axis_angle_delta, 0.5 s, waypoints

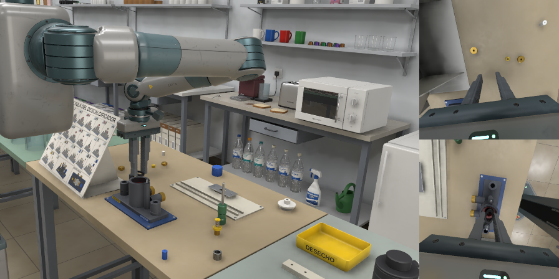R 361 -33 134, 0 0 -100, -100 0 0, 25. L 537 221 101, 0 0 -100, 100 1 0, 39. Base. Camera -276 -1027 590, 66 70 -28, 74 -67 5

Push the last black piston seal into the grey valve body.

right position: 0.0 0.0 -1.7; rotation: -0.94 -0.34 0.01 0.7; gripper: 2.0
left position: 0.0 0.0 0.0
base: 0.0 0.0 0.0
